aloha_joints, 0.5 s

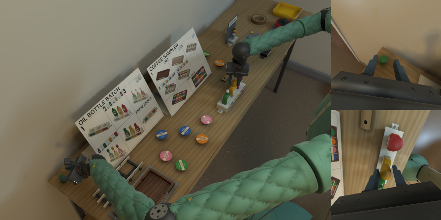R joints 36 63 -60 124 60 -87 -57, 565 -315 118, 0 0 -100, -92 -39 0, 36. L joints 70 49 -101 72 19 -36 -90, 1001 524 70, 76 24 -61, 30 -96 0, 44. Torso joints 859. Base. Camera 280 895 1270, 33 -57 -75, -87 -50 -1
[1.221, 0.855, -1.768, 1.249, 0.336, -0.630, -1.574, 0.40, 0.632, 1.094, -1.039, 2.167, 1.052, -1.513, -0.993, 0.33, 0.859, 0.000, 0.000, 0.000]

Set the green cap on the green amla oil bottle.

[1.221, 0.855, -1.768, 1.250, 0.336, -0.629, -1.574, 0.40, 0.730, 1.117, -1.156, 2.168, 1.074, -1.465, -2.047, 0.33, 0.859, 0.000, 0.000, 0.000]
